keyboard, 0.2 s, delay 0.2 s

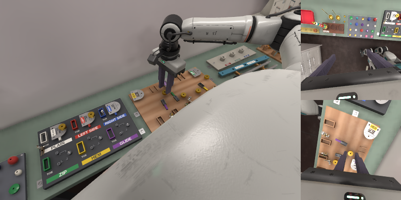R 63 468 432, 0 100 0, -64 0 77, 33. L -505 205 -144, 0 100 0, 74 0 67, 128. Base. Head -42 52. Camera 509, 0 79 61, 100 0 0

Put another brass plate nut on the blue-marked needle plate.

-
